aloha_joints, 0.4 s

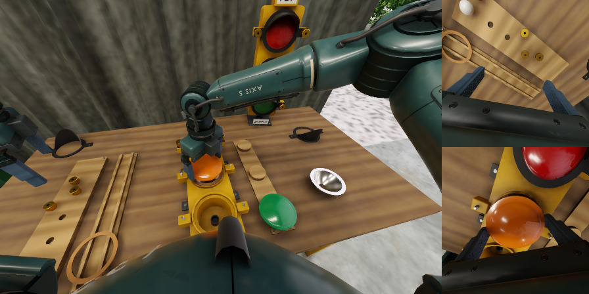R joints 112 0 -112 91 -66 69 29, 398 67 955, 0 1 -100, 79 -61 -1, 103. L joints 102 94 -84 116 98 -106 -30, 319 448 1030, 0 -1 -100, 79 61 -1, 110. Torso joints 375. Base. Head 3 44. Camera 111 4 1307, 72 4 -69, 5 -100 0
[1.776, 1.647, -1.465, 2.016, 1.702, -1.854, -0.521, 1.00, 1.960, 0.007, -1.957, 1.587, -1.155, 1.206, 0.513, 0.94, 0.375, 0.000, 0.000, 0.000, 0.053, 0.767]

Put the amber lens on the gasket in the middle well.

[1.776, 1.648, -1.465, 2.016, 1.702, -1.854, -0.521, 1.00, 1.933, 0.005, -1.982, 1.595, -1.183, 1.176, 0.522, 0.91, 0.375, 0.000, 0.000, 0.000, 0.053, 0.765]
